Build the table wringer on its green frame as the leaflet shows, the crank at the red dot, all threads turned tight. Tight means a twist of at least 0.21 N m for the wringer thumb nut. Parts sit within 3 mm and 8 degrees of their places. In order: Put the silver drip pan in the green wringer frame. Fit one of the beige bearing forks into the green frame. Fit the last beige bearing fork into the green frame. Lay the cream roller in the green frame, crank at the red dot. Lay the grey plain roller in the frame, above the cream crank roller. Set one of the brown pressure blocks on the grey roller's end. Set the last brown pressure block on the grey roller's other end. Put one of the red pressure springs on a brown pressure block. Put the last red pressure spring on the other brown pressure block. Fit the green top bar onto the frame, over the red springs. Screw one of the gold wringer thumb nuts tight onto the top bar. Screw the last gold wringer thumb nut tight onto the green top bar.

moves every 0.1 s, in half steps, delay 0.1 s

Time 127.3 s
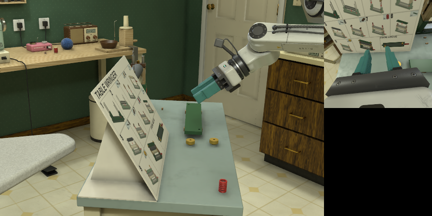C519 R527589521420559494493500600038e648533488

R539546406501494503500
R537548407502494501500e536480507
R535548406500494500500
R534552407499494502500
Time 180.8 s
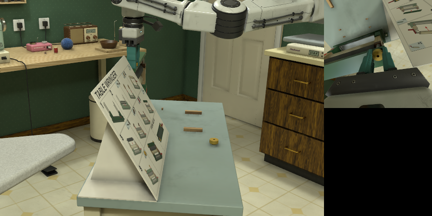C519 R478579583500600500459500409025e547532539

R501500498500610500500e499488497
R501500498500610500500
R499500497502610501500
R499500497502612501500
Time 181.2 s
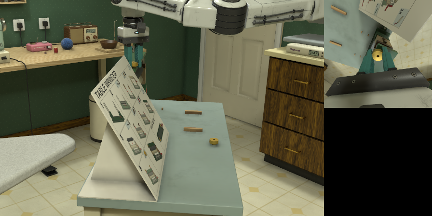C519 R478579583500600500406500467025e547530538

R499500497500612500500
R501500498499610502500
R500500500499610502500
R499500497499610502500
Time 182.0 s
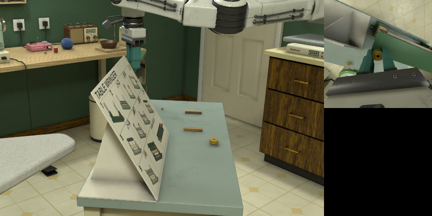C519 R478579582501600500473500596025e547530538

R500500500500582500512e502508501
R500500500500548500500
hold
hold
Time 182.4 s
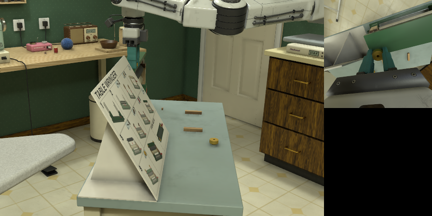C519 R478579582500600500521500598025e547531538

R501500498500500500500
hold
R500500500
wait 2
R500500500500468500500
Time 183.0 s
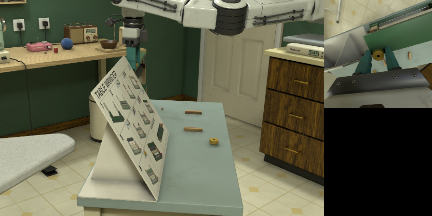C519 R478579582500600500522500598037e547531538

R500500500500432500500
R500500500500408500500
R502500501500396500500
R502500501500390500500e499504502
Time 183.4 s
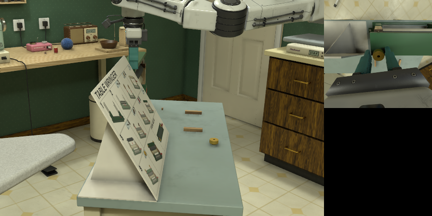C519 R478579582500600500480500598037e547532539

R500500500500390500500
R500500500500390500500
R500500500500390500500
R500500500500390500500e501510503
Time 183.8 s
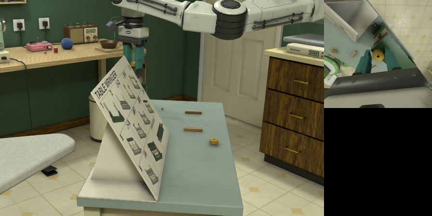C519 R478579582500600500415500553037e547534539

R500500500500390500500
R500500500500388500500
R500500500501388498500e500508504
R501500498501390498500
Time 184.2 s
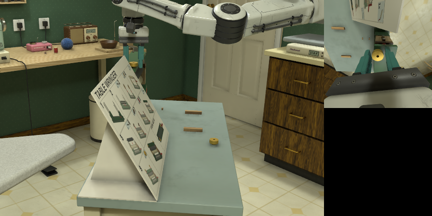C519 R478579582499600500403500474037e547536540

R501500498498390499500
R502500501498390499500e501512506
R502500501500390500500
R500500500500390500500e501498498
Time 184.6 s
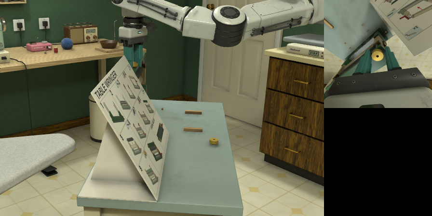C519 R478579582500600500452500412037e547538541

R500500500500390500500e499492497
R501500498501388498500
R500500500503390499500
R500500500500390500500e499494497
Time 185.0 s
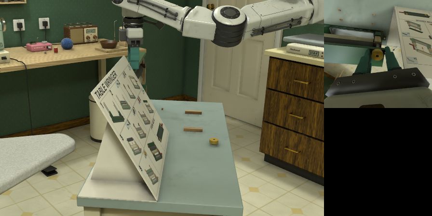C519 R478579582500600500541500409037e547540542

R502500501500390500500
R500500500500388500500e500502500
R502500501500390500500e500500500
R501500498500390500500e499494497
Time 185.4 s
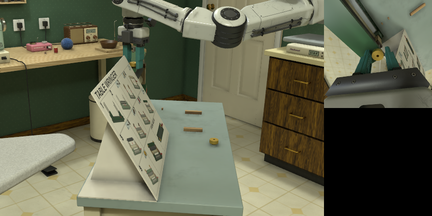C519 R478579582500600500595500467037e547539541

R501500498500392500500
R500500500501400498500
R502500501501418498500e500508504
R500500500500452500500
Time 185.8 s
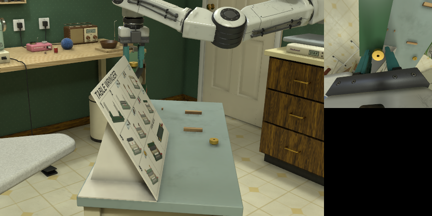C519 R478579582500600501591500541037e547540542

R501500498500482500500
R500500500500496500463
hold
hold
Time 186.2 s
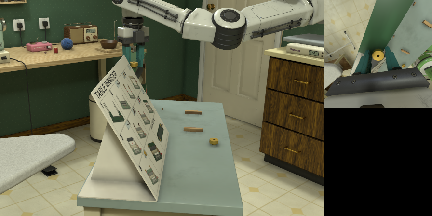C519 R478579582500600500584500554037e547540542

hold
hold
hold
hold
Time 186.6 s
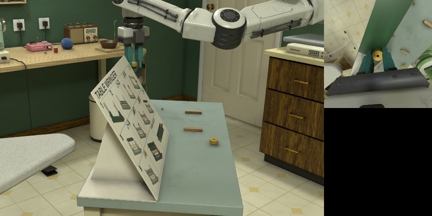C519 R478579582500600500584500554026e547540542

hold
R500500500500506500500
R500500500500534500500
R500500500500566500500
R498500499500588500500
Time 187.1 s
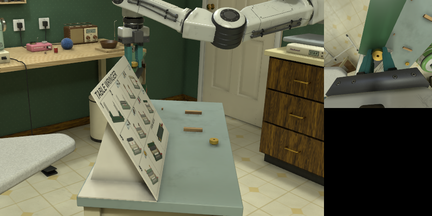C519 R478579582500600500592500539025e547540542

R498500499500602500500e499484494
R500500500502608501500
R500500500502608501500
R500500500500608500500e502488494
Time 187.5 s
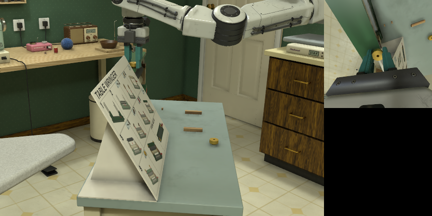C519 R478579582500600500594500466025e547537541

R500500500500610500500
R500500500500610500500
R501500498502608501500e503492492
R501500498502608501500
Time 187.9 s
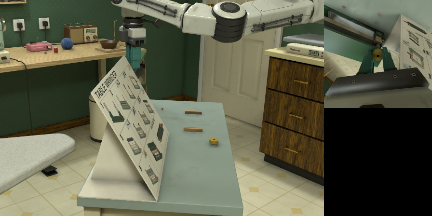C519 R478579582500600500541500409025e547535540

R501500498500608500500
R501500498500608500500e502488494
R501500498502608501500
R501500498500608500500
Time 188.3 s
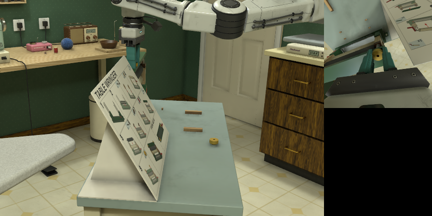C519 R478579583500600500463500407025e547533539

R501500498499610502500
R501500498499610502500e500490496
R501500498500608500500
R499500497500608500500
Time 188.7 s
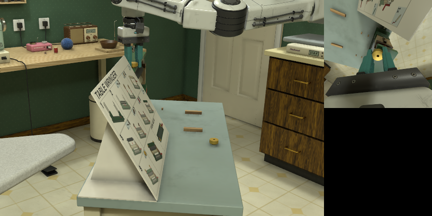C519 R478579583500600500407500462025e547531539

R499500497500604500500
R498500499499582502500
R500500500499556502500
R500500500500530500500
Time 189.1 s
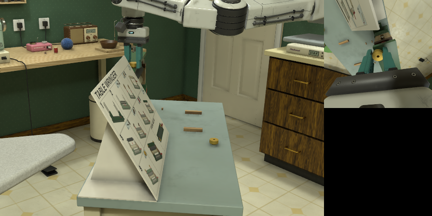C519 R478579582500600500403500526027e547531538

hold
hold
R501500503500518500500
R501500503500536500500
